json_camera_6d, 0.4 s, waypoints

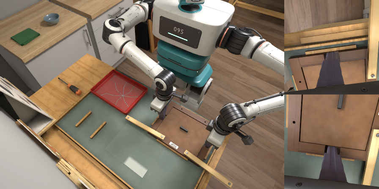R 96 103 873, 4 60 80, -59 66 -47, 0. L 287 214 786, 0 58 82, -59 66 -46, 0. Base. Camera 798, -2 -59 -81
{"right": {"position": [0.096, 0.103, 0.873], "rotation": [0.806, 0.451, -0.384, -0.591, 0.657, -0.468], "gripper": 0.000}, "left": {"position": [0.287, 0.214, 0.786], "rotation": [0.809, 0.479, -0.340, -0.587, 0.663, -0.464], "gripper": 0.000}, "base": [0.000, 0.000, 0.000]}

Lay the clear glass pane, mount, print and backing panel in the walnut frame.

{"right": {"position": [0.099, 0.107, 0.873], "rotation": [0.806, 0.451, -0.384, -0.591, 0.658, -0.468], "gripper": 0.000}, "left": {"position": [0.285, 0.214, 0.789], "rotation": [0.809, 0.480, -0.339, -0.587, 0.663, -0.464], "gripper": 0.000}, "base": [0.000, 0.000, 0.000]}
